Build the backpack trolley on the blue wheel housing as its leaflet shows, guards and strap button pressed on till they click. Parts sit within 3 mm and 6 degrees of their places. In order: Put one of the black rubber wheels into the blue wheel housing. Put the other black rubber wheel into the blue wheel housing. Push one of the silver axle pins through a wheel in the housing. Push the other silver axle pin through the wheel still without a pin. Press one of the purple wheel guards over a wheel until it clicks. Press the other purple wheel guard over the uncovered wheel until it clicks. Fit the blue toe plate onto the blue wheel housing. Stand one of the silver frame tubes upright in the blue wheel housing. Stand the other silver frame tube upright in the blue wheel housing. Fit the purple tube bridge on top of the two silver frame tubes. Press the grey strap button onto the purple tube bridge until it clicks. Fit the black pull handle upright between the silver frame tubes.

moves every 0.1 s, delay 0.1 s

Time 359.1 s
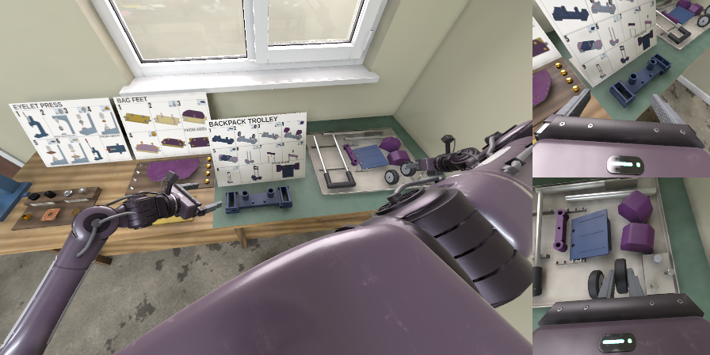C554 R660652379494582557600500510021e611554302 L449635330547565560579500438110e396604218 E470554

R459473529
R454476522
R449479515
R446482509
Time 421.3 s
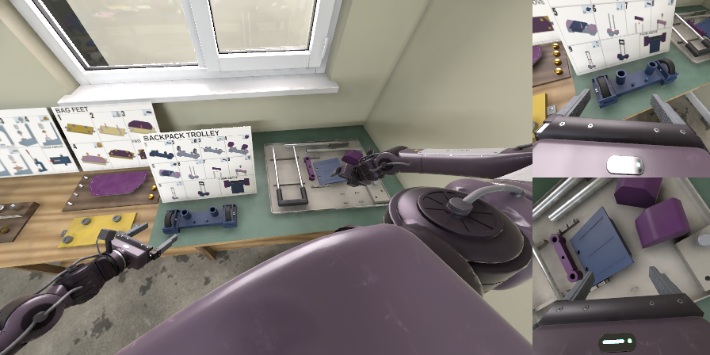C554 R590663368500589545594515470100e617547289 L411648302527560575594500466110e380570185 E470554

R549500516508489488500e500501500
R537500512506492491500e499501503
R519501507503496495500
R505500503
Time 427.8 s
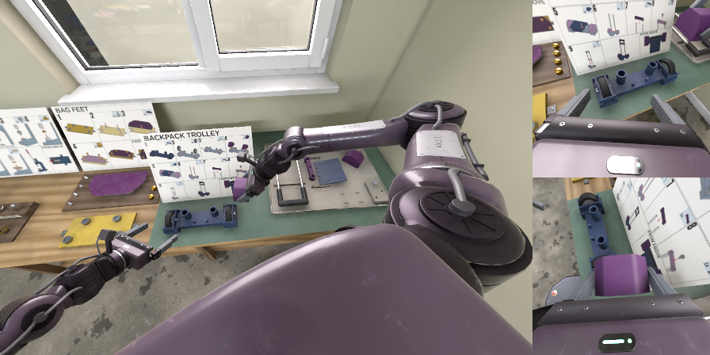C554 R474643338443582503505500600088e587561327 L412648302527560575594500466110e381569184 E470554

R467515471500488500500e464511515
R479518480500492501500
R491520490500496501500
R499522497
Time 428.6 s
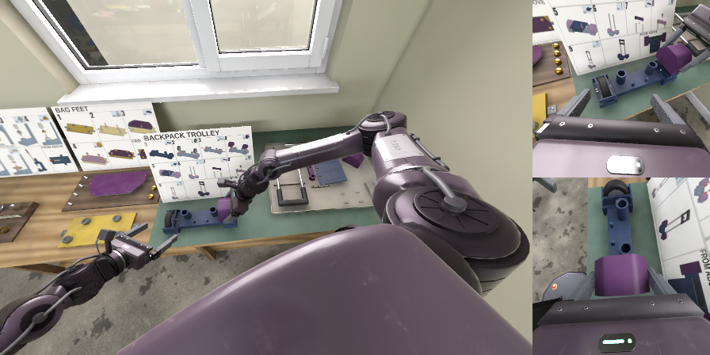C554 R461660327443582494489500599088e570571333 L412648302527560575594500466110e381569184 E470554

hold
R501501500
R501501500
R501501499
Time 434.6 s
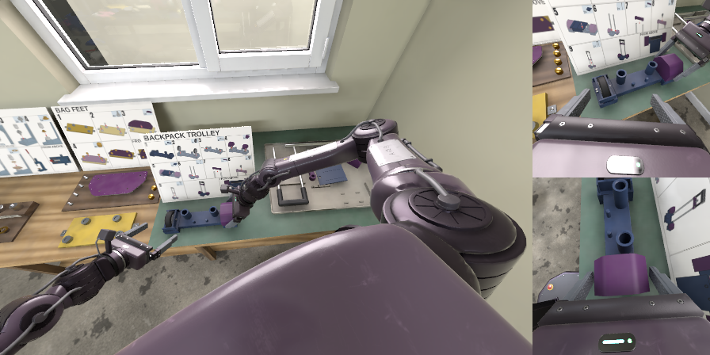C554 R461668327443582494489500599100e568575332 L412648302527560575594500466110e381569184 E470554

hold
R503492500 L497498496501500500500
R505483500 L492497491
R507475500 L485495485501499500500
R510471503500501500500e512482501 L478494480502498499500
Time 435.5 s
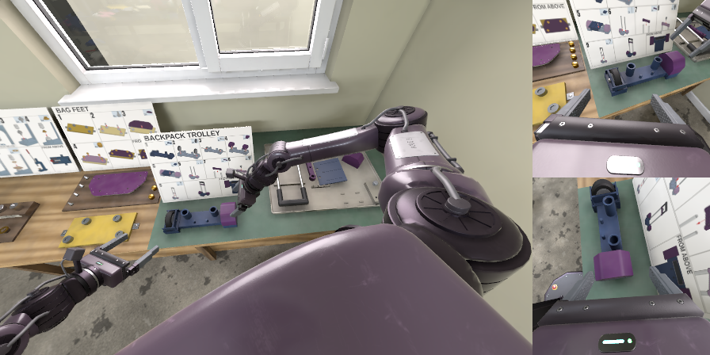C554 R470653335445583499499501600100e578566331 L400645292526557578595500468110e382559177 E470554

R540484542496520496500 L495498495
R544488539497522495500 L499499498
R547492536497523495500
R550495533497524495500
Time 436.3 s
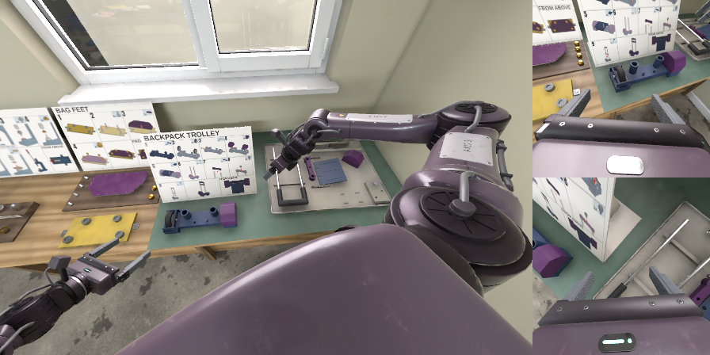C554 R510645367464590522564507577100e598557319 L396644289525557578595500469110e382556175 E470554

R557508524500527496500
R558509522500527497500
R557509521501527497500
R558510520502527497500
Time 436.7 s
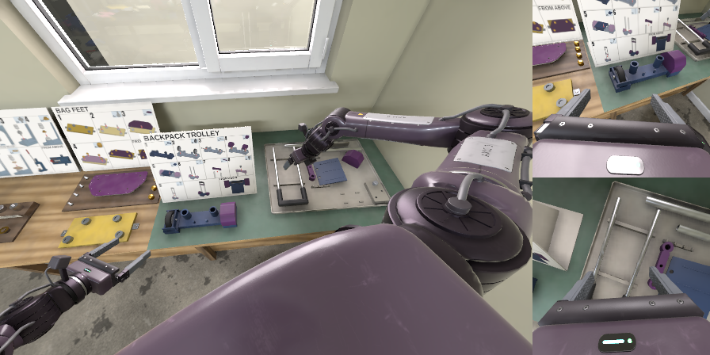C554 R535648378480592533590504544100e604555313 L396644289525557578595500469110e382556175 E470554

R558510520503527497500
R558510519503527497500
R558510518504527497500
R558511518505526498500
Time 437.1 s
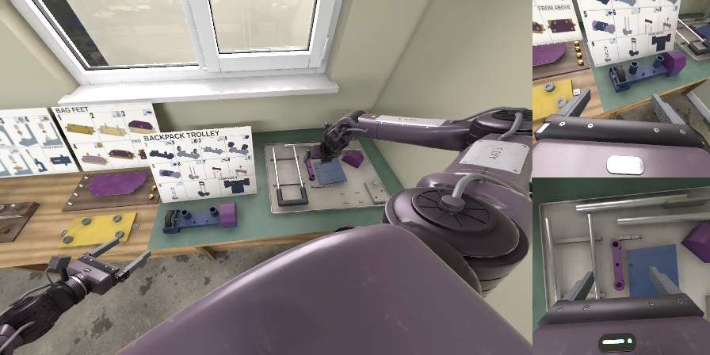C554 R561653387499592540600499504100e606554310 L396644289525557578595500469110e382556175 E470554

R557511517506526498500
R558511516507526497500
R557512515508525497500
R556512514508524497500e492505511
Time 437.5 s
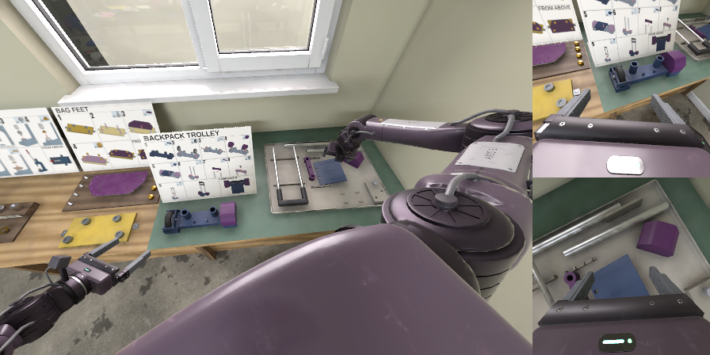C554 R587659395520588544593497464100e606556310 L396644289525557578595500469110e382556175 E470554

R546511511507520498500
R534506510506515499500
R518505503502508499500
R505501500
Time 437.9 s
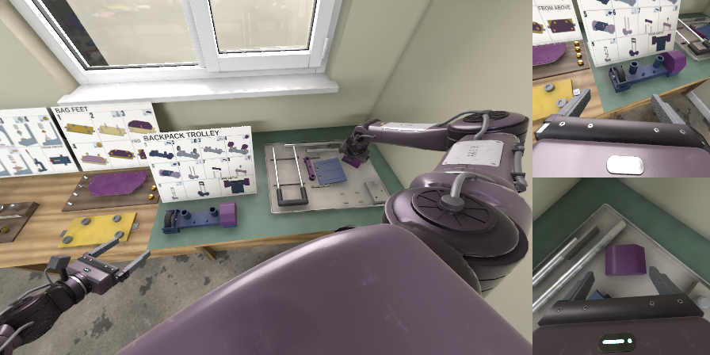C554 R608663401536582544577500437100e602558314 L396644289525557578595500469110e382556175 E470554

hold
hold
R499499499
hold
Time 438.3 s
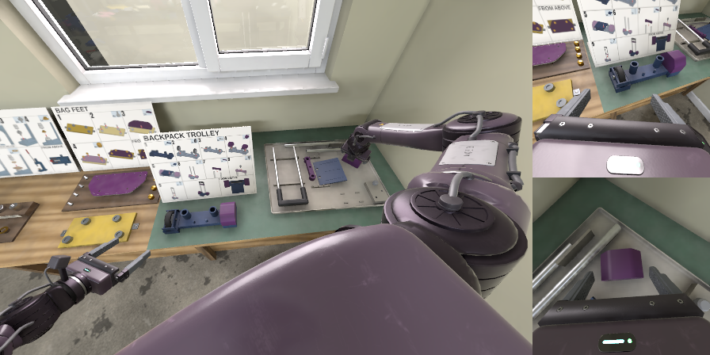C554 R609664401537582543576500435100e602559315 L396644289525557578595500469110e382556175 E470554

hold
hold
hold
R499499498
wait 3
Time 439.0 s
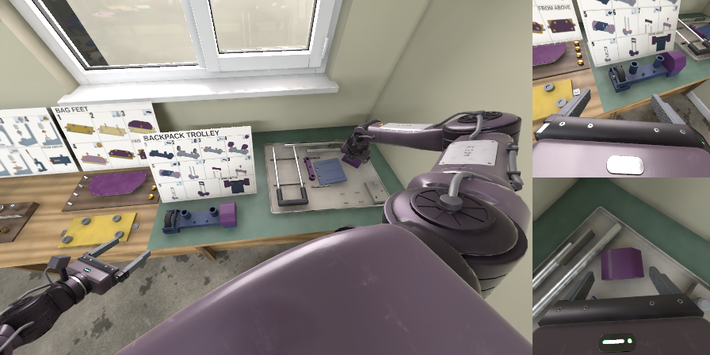C554 R609664401537582543576500435100e602559315 L396644289525557578595500469110e382556175 E470554

R503505502501500500500
R506512505
R506515506
R506514507
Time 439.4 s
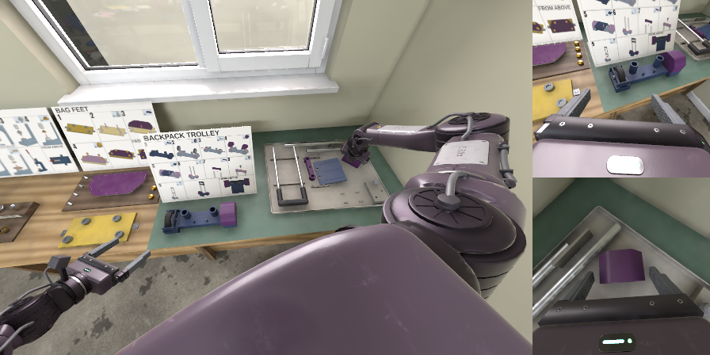C554 R610668403537582544576500435100e600560316 L396644289525557578595500469110e382556175 E470554

R506512506
R504509504
R502504502
hold
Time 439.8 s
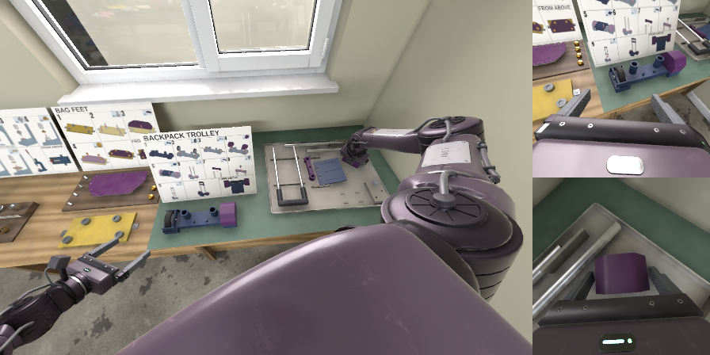C554 R612673405537582544576500435100e596565319 L396644289525557578595500469110e382556175 E470554

hold
R500498498500500500460
R500499499500500500460
R500499499501500500460
hold
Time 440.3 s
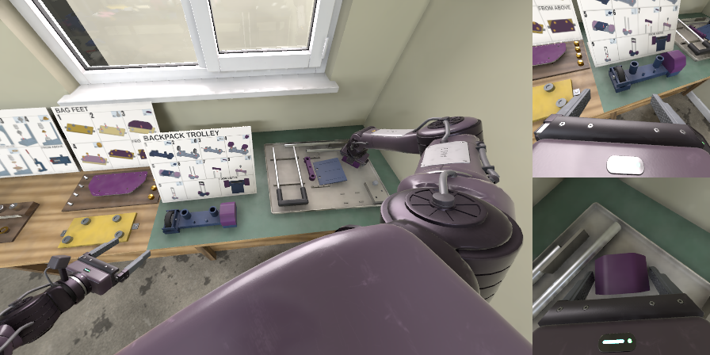C554 R613673405537582544576500435100e595565319 L396644289525557578595500469110e382556175 E470554

hold
R500499499500500500460
R500499499500500500490
R500499499500500500490
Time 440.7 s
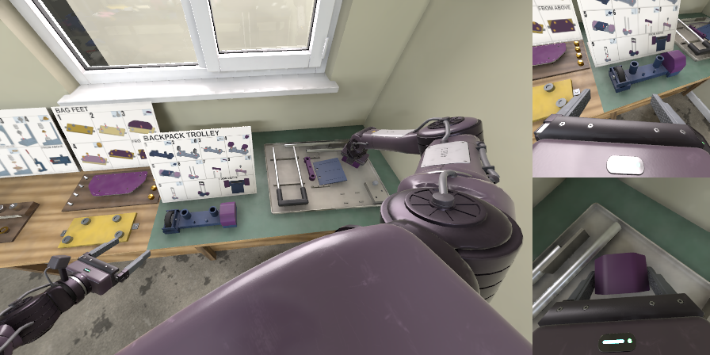C554 R613673405537582544576500435088e596565319 L396644289525557578595500469110e382556175 E470554

R500498499500500500490
hold
hold
R500499499
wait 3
R500491499
R499482499
R493473499499498500500
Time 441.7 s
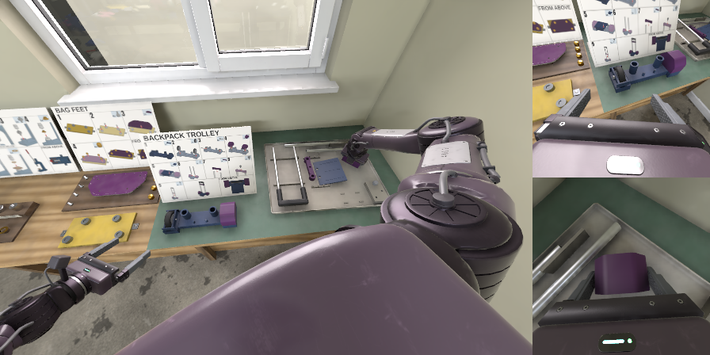C554 R613672405537582544576500435088e596564319 L396644289525557578595500469110e382556175 E470554

R484466499499496500500
R472460500498493500500
R461457500497490501500
R456456500497488501500
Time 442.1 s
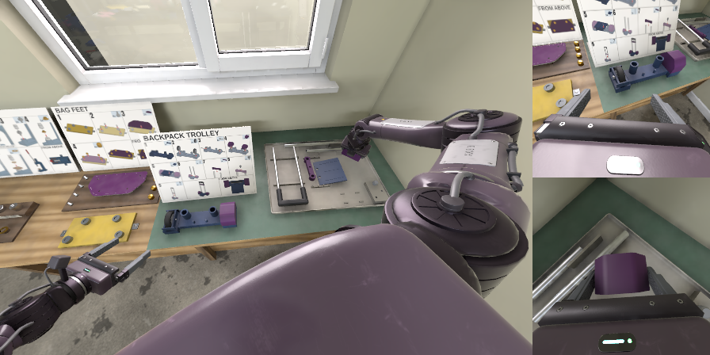C554 R606658406534583545580499440088e602558315 L396644289525557578595500469110e382556175 E470554

R456457500497488501500
R455460498496488501500
R453464495496487501500
R450469492497485501500
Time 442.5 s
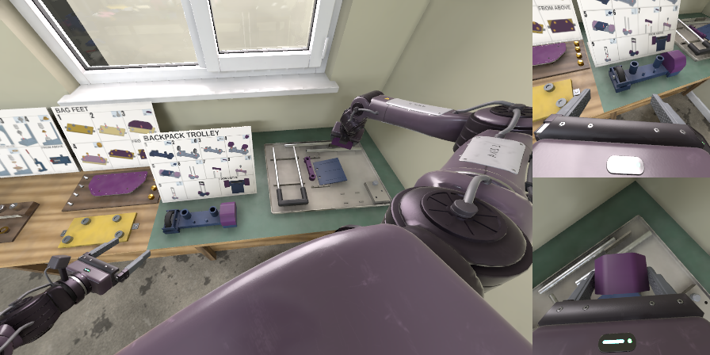C554 R586640406524585546590498456088e604554312 L396644289525557578595500469110e382556175 E470554

R447474489497485501500
R445479485496484501500
R443483482496482501500
R442487480497482501500e490498512
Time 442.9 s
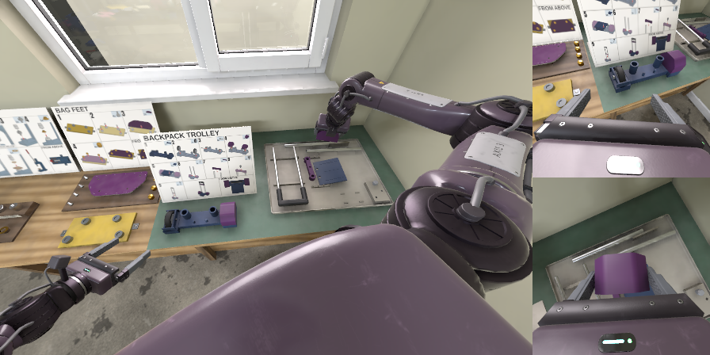C554 R564628401513588546598498478088e603553314 L396644289525557578595500469110e382556175 E470554

R443490479497482501500e488498513
R443493477497481502500e487497513
R443496475497481502500e485500513
R443498474498482501500e482502516
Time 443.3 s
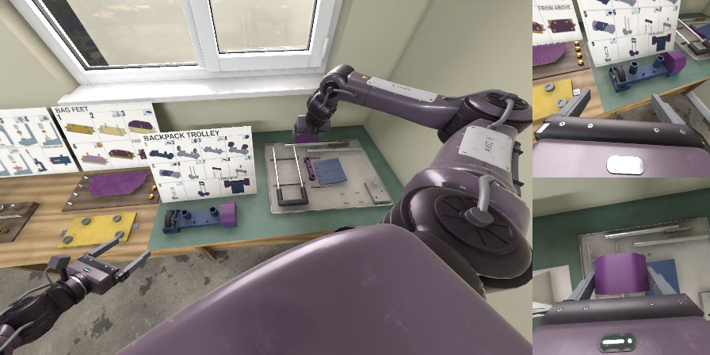C554 R538624392498590544600499507088e599552319 L396644289525557578595500469110e382556175 E470554

R444502473498482501500
R444503473499481502500
R444504473499481502500
R445505472499481502500
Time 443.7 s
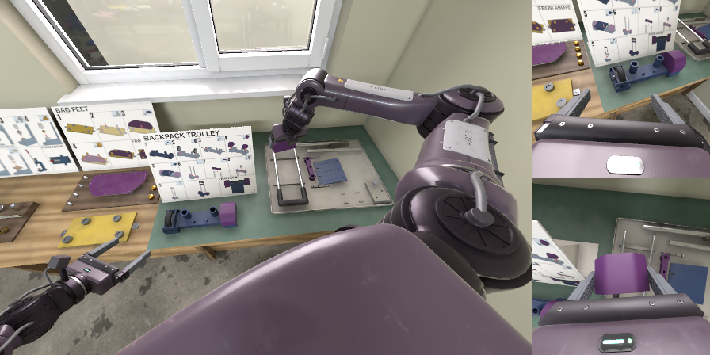C554 R513624381485591539594501535088e591553325 L396644289525557578595500469110e382556175 E470554

R445506471500481502500
R445507471500481502500e472503516
R446508471500481502500
R447508471500481503500
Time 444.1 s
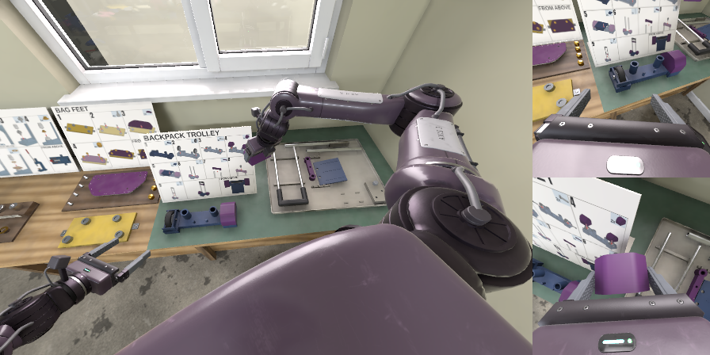C554 R488628368472591532580503560088e579555332 L396644289525557578595500469110e382556175 E470554

R447509470501481503500
R447509470501482503500
R448509470501482503500
R448510470502482503500e461507506
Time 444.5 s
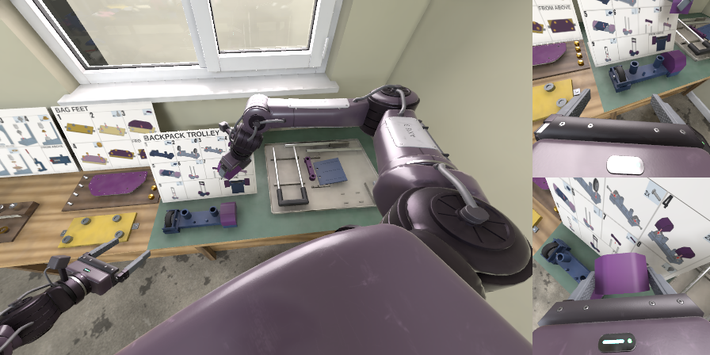C554 R464632356461589523559505580088e565559337 L396644289525557578595500469110e382556175 E470554

R448510470502482504500e461505504
R448510470502481504500e459508501
R449511469502481503500
R450512469502482504500
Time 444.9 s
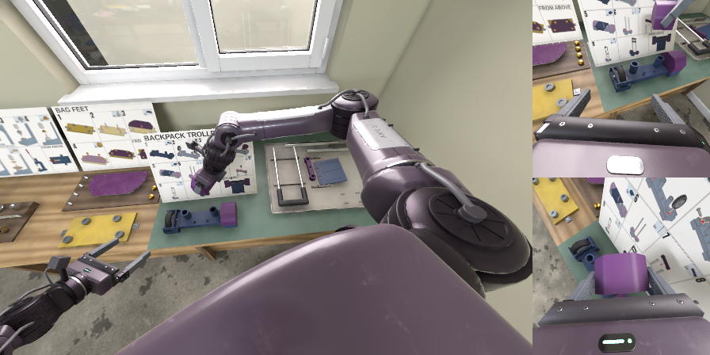C554 R440637343452587513534505594088e547562339 L396644289525557578595500469110e382556175 E470554

R451513469502482504500
R451513469502482504500
R452514470503483505500
R461516475502486504500
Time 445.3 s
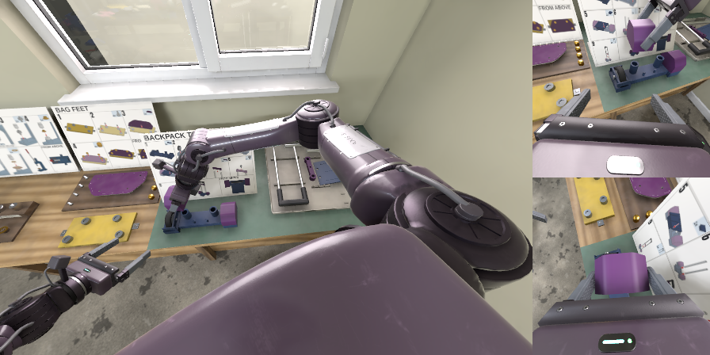C554 R417643329446584501506503600088e528566335 L396644289525557578595500469110e383556175 E470554

R472518481502490503500
R486520490501495502500
R498522497500498501500
R503522501
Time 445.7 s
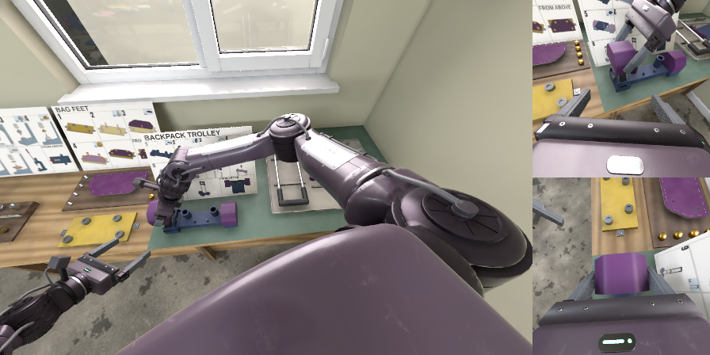C554 R404651320443582494490500599088e516571330 L397644289525557579595500469110e383556175 E470554

R502520500
R501512501
R502505500
R502501500
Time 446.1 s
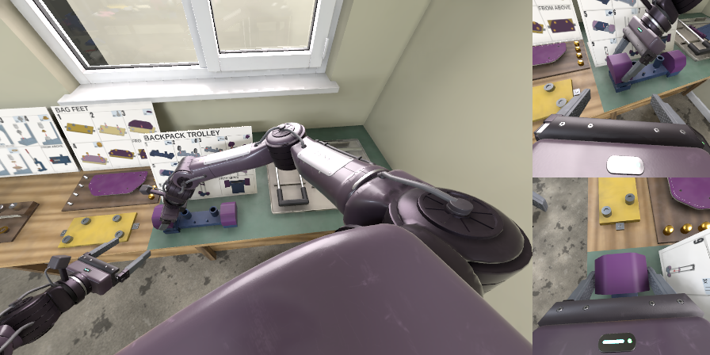C554 R404660320443582493489500599088e514575327 L397644289525557578595500469110e383556175 E470554

R502501500
R501501500
R501501500
hold
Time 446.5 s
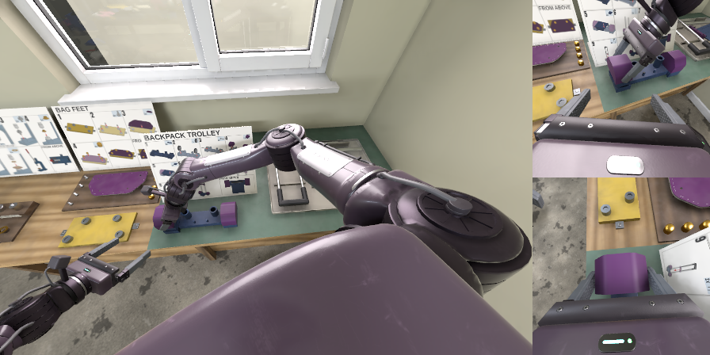C554 R404661321443582493489500599088e514576327 L397644289525557579595500469110e383556175 E470554

hold
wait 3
R503499500
hold
hold
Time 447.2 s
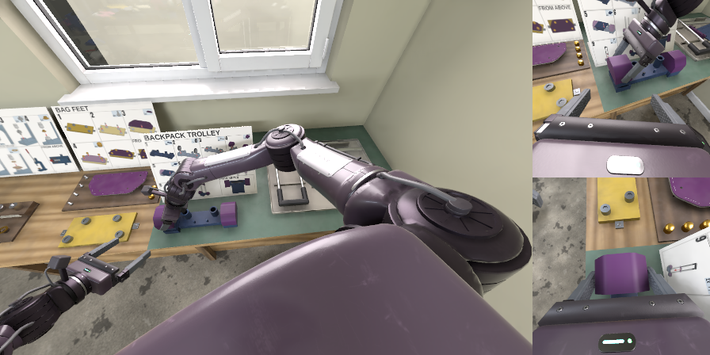C554 R404661321443582494489500599088e514576327 L397644289525557579595500469110e383556175 E470554

hold
R502499499501500499500
R502499498503500497500
R501498498504500495500
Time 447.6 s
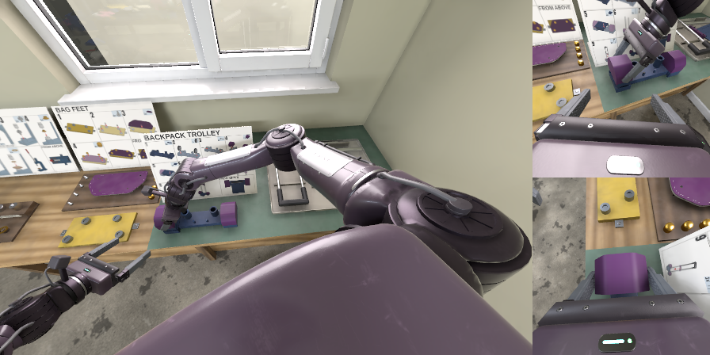C554 R405661321444583494489499599088e514576327 L397644289525557578595500469110e383556175 E470554

R501498498503500495500
R502500499502501497500
R502503499
R502504499
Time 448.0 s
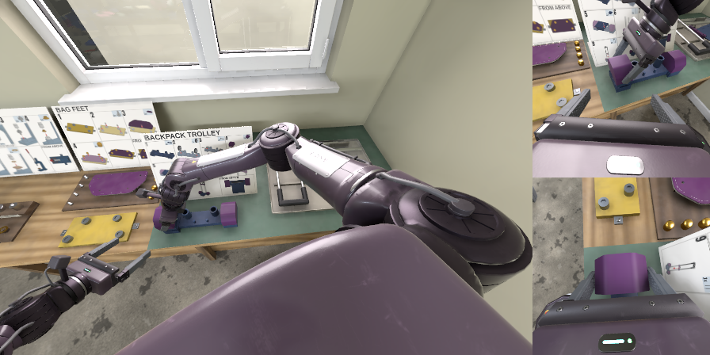C554 R405661320449586498490496599088e511574326 L397644289525557579595500469110e383556175 E470554

hold
R502500500
R503499502
R504499503
